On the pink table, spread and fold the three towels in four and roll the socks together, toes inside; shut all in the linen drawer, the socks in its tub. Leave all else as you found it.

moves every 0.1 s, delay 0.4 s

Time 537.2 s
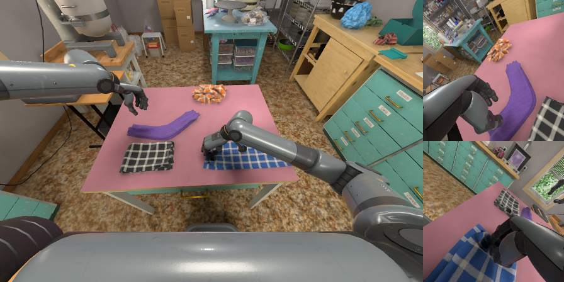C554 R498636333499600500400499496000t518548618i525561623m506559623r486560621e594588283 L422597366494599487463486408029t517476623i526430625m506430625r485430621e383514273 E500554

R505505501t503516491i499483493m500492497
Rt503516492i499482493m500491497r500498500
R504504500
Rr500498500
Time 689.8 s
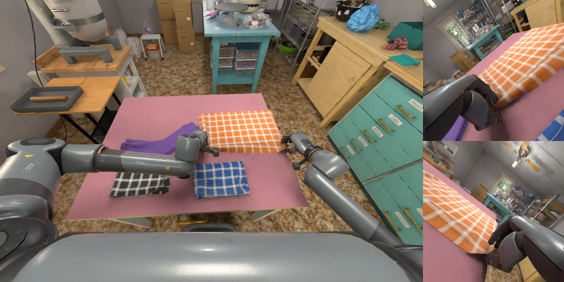C554 R584633344492592539494460591022t517528623i525566624m506566624r486565621e610587216 L488633342505599509490510401021t517472624i525435624m506435624r486435621e396571292 E500554

Lr500499500
hold
hold
R501498496t500499500i500501500m500501500 L499497500t500501500m500499500
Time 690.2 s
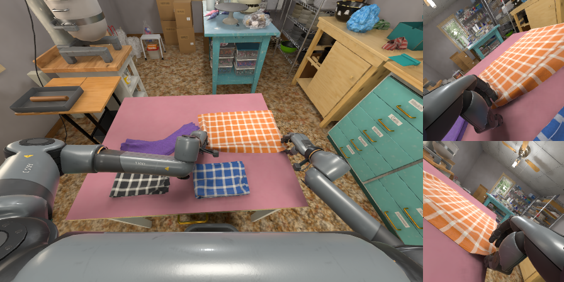C554 R584633343492592539494460591029t517524623i526570624m506570624r485570621e610587216 L488633341505599509490510401029t517476624i526430624m506430624r485430621e396571292 E500554

R503496492t500498500i500502500m500502500r500501500 L499493499t500502500i500498500m500498500r500498500
R504493490 L498487499
R504489491499500500500t500498500i500502500r500502500 L498483499t500502500
R504484495495500500500 L497482500499498501500
R504480500491501499500m500501500 L497482501498497502500i500499500m500499500
R502479503489501498500 L498483502497497503500
